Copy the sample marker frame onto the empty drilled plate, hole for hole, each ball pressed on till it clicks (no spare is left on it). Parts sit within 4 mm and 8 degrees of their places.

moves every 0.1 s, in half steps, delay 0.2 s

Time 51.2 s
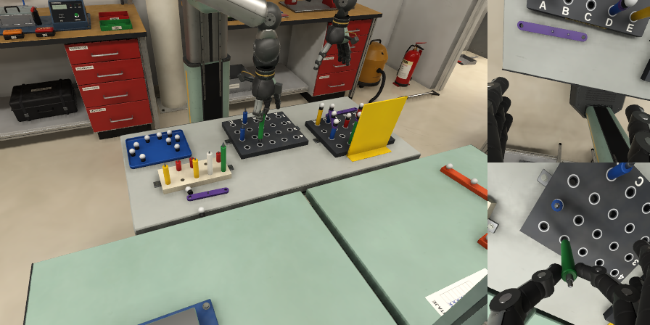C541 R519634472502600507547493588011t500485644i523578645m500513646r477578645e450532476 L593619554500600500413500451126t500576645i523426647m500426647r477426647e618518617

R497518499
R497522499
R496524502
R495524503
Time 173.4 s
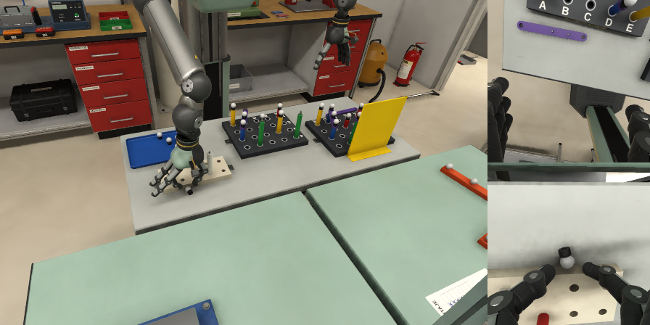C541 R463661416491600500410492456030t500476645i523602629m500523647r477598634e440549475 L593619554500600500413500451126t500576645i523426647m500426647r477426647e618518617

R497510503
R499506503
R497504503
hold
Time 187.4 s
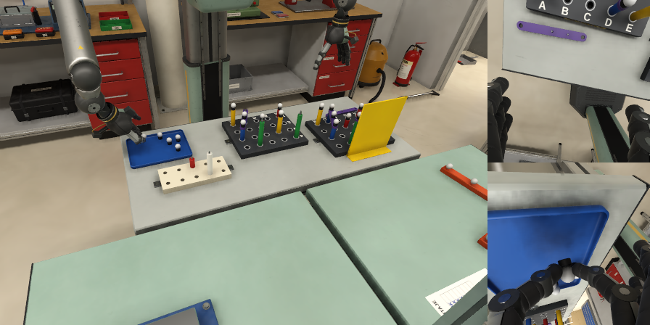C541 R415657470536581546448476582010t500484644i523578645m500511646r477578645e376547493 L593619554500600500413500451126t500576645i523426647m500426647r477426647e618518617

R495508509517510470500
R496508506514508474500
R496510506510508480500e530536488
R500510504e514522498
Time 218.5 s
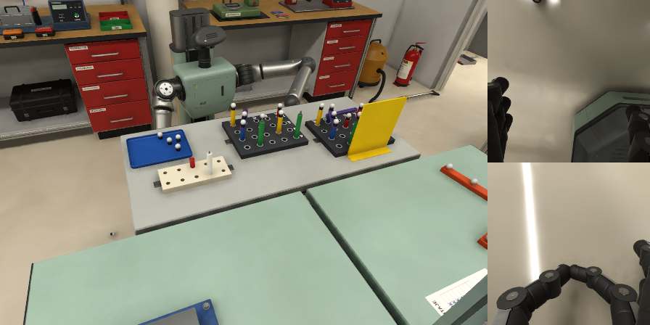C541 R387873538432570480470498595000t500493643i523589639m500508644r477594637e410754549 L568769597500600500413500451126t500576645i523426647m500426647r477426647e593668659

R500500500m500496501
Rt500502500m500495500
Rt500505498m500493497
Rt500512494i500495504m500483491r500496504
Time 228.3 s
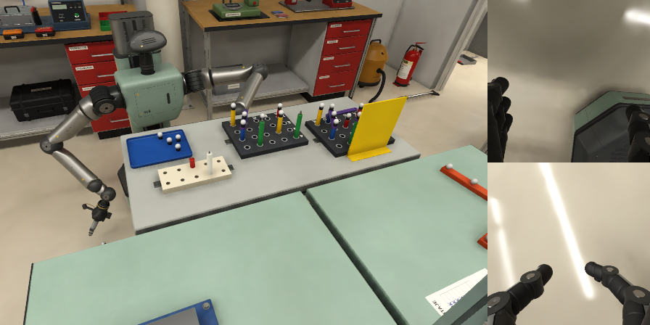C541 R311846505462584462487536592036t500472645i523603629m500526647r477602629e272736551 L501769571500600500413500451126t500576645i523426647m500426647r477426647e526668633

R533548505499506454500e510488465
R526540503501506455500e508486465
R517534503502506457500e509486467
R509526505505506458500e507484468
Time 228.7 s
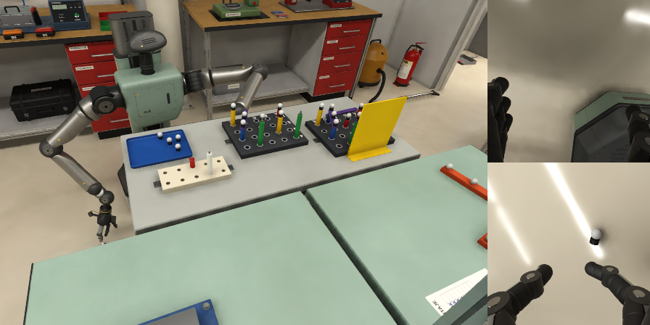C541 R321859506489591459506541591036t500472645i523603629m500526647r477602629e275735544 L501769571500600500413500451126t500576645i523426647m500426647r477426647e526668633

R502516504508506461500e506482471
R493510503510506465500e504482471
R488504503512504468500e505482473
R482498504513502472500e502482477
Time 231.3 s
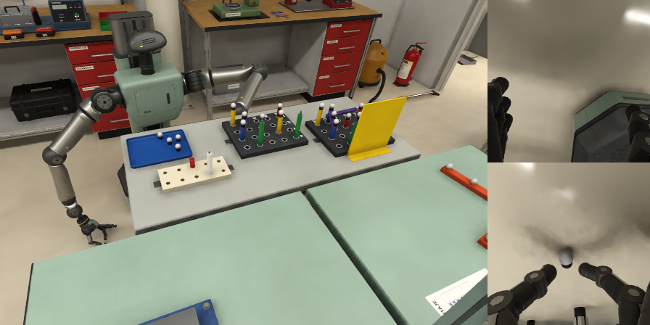C541 R312875510547587483537499593022t500478644i523599633m500518645r477602630e284736532 L501769571500600500413500451126t500576645i523426647m500426647r477426647e526668633

Ri500504496
R500500500i500502498
hold
hold
hold
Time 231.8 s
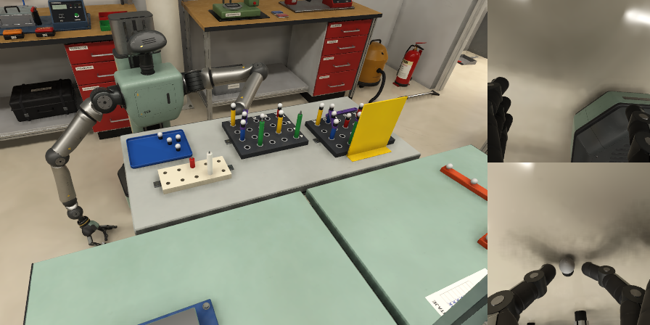C541 R312878510547587483537499593029t500476645i523599633m500523646r477603629e285739533 L501769571500600500413500451126t500576645i523426647m500426647r477426647e526668633

Ri500502498
hold
R502498499
Ri500505495
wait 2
R497502499t500504500m500497500
R497506499t500505500m500495500
R500506500t500505500
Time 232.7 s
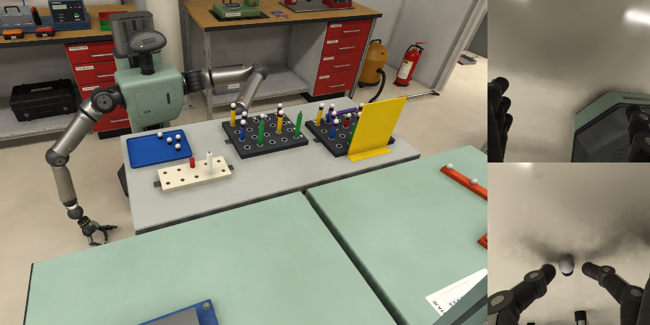C541 R312878510546587483537499593029t500476645i523598633m500523646r477603629e285739533 L501769571500600500413500451126t500576645i523426647m500426647r477426647e526668633

Rt500505500m500495500
Rt500505500m500495500
Rt500505500m500495500
Rt500503500m500499500
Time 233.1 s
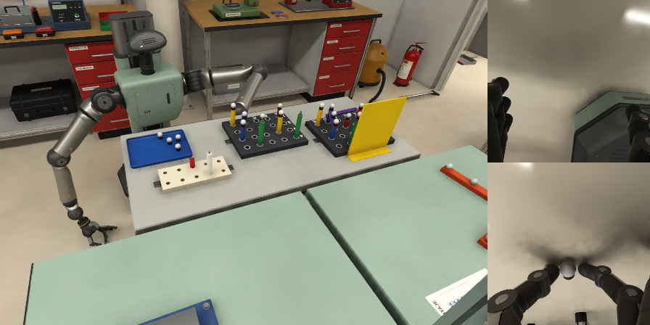C541 R312879510547587483537499593020t500481645i523598633m500518646r477603629e286741534 L501769571500600500413500451126t500576645i523426647m500426647r477426647e526668633

Rt500503499i500504497m500495498r500498502
Rt500504498i500501499m500493497r500496504
Rt500506498i500498501m500492497r500494505
Ri500496503r500494505
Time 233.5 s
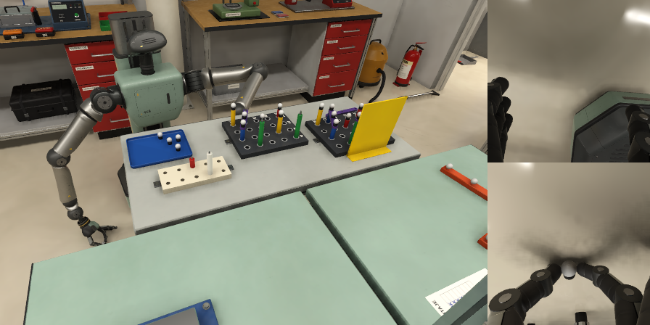C541 R312879510546587482537499593016t500483646i523598633m500516647r477602629e286740534 L501769571500600500413500451126t500576645i523426647m500426647r477426647e526668633

Rt500504499i500494504m500494499r500494505
Ri500494504r500494504
Rm500494498r500496503
Rr500499501
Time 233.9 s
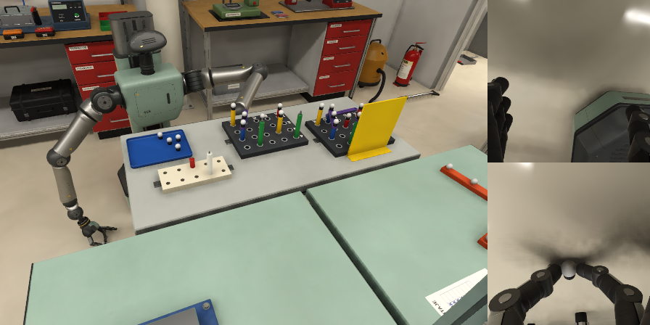C541 R312879510546587482537499593015t500483645i523594636m500516647r477596635e286741534 L501769571500600500413500451126t500576645i523426647m500426647r477426647e526668633

Rr500498501
R499498498r500499500
R501494497500498509500r500501499
R504488498499494518500r500499500
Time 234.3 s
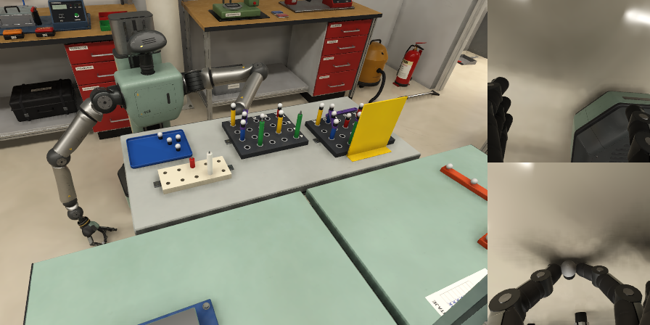C541 R312879510546587483537499593015t500483645i523591638m500516647r477593637e286741534 L501769571500600500413500451126t500576645i523426647m500426647r477426647e526668633

R506484499501490526500
R504486500504488531500
R502486499503488536500e509464458
R500488500503488536500
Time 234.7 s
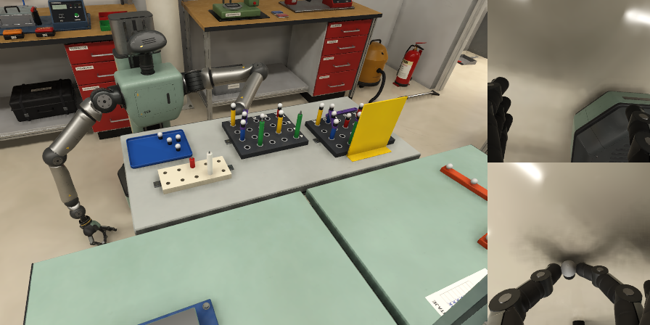C541 R312877510537592484533503594015t500483645i523591638m500515647r477591638e285735529 L501769571500600500413500451126t500576645i523426647m500426647r477426647e526668633

R500488500503488536500
R499492503503488536500
R501492502503488536500
R501492502503488536500
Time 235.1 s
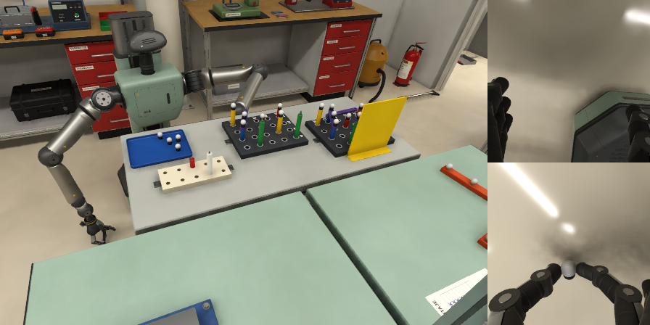C541 R311874510510599489521509597015t500483645i523591638m500515647r477590638e288728520 L501769571500600500413500451126t500576645i523426647m500426647r477426647e526668633

R501492502503488534500
R499496503503488534500
R497500503503488536500i500499501
R497502503503488536500
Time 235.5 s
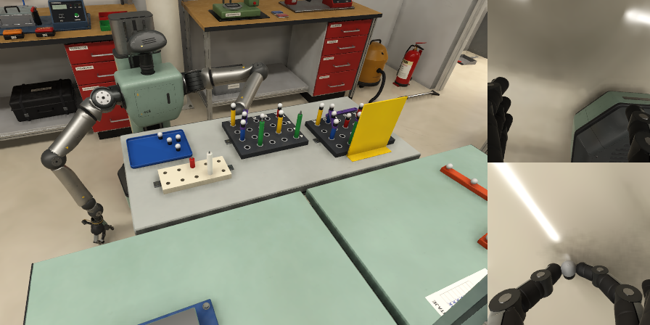C541 R310873510484598491509510599015t500483645i523591638m500515647r477590638e296730516 L501769571500600500413500451126t500576645i523426647m500426647r477426647e526668633

R495502504503488534500t500505498m500493498r500500501
R495504504503488534500i500498501r500499501
R494504505502488537500i500497502r500497502
R494504505502488537500t500505498
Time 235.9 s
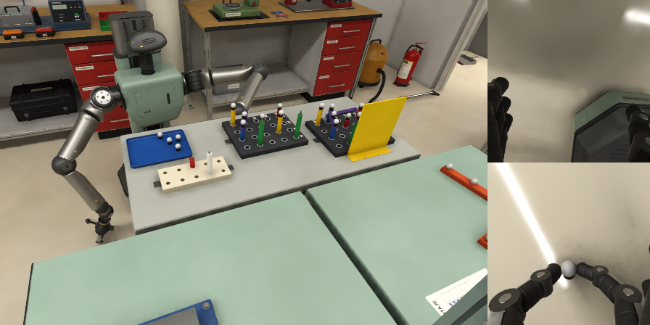C541 R309873511463593490498509600015t500483645i523590638m500515647r477590638e304736514 L501769571500600500413500451126t500576645i523426647m500426647r477426647e526668633

R492506506503488536500i500498501
R492506506503488536500
R494506507502488537500
R496508506501488535500
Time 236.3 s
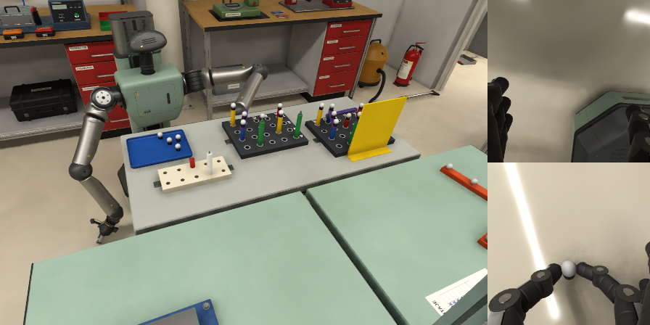C541 R307873511441580487486505599015t500484645i523588640m500516647r477588640e320746517 L501769571500600500413500451126t500576645i523426647m500426647r477426647e526668633

R500512504503490530500
R501512502502492523500
R501506502t500504499m500493498
Rt500503499i500501500m500494498
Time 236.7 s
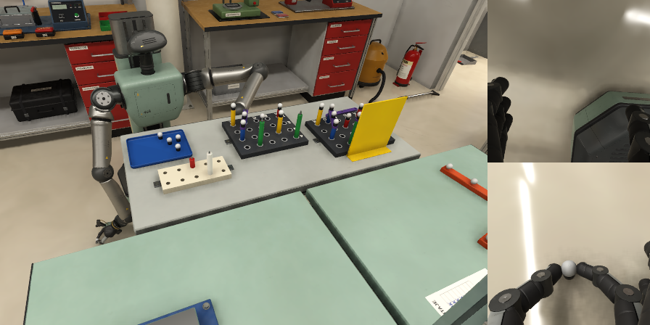C541 R306875512425563483477499597015t500484645i523587640m500516647r477587640e339758529 L501769571500600500413500451126t500576645i523426647m500426647r477426647e526668633

R497500499498500501500i500502499r500502499
R500500500i500502499
Ri500502499r500502499
hold
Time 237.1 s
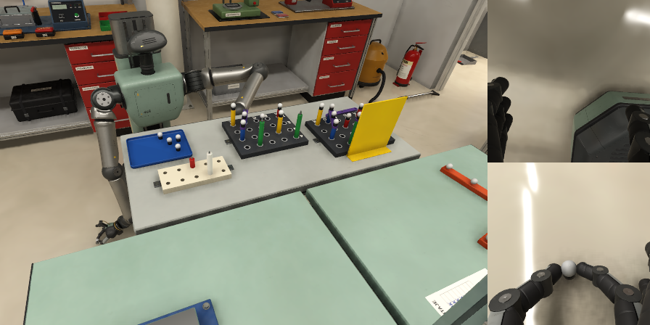C541 R306876512421559482475497597015t500483645i523588640m500516647r477588640e345762536 L501769571500600500413500451126t500576645i523426647m500426647r477426647e526668633

R500502500
R500506500
R498506501
R498506501
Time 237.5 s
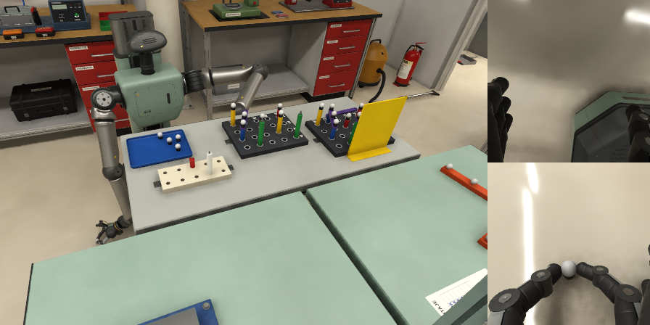C541 R306876512421559481475497597015t500483645i523590639m500516647r477590639e345762536 L501769571500600500413500451126t500576645i523426647m500426647r477426647e526668633

hold
hold
R501504502t500503499m500495498r500500499
Rt500501500m500498500r500500499
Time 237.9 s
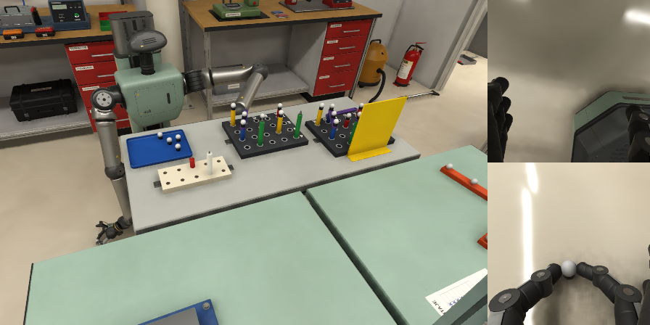C541 R306877512421559482475497597015t500483645i523590639m500516647r477591638e347763538 L501769571500600500413500451126t500576645i523426647m500426647r477426647e526668633

Rt500499500m500501500r500500501
R501504502r500501500
Rt500499500m500501500r500499501
Rt500499500m500501500r500499500
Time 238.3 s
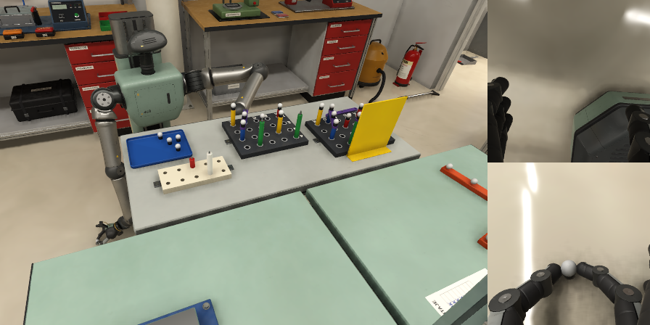C541 R306877512421559482475496597016t500483645i523590639m500516647r477591638e347763538 L501769571500600500413500451126t500576645i523426647m500426647r477426647e526668633

R499504503497500499500t500496500m500503500
R500504500497500497500t500493500i500504497m500506500r500503498
R501504497499498489500t500492500i500508494m500507500r500508493e475484465
R499500498502498481500i500510493r500509493
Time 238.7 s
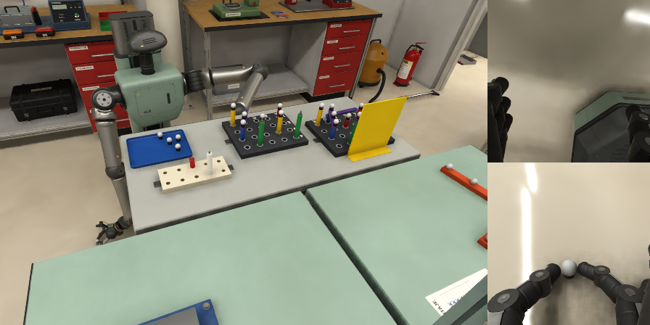C541 R306877512421559483475496597019t500481645i523590639m500518647r477590639e348763539 L501769571500600500413500451126t500576645i523426647m500426647r477426647e526668633

R496496502502500477500i500508493r500512489
R496494502505502473500i500505496r500512489
R496492500510500469500i500503497r500507493
R497492497511498466500m500500499r500503498
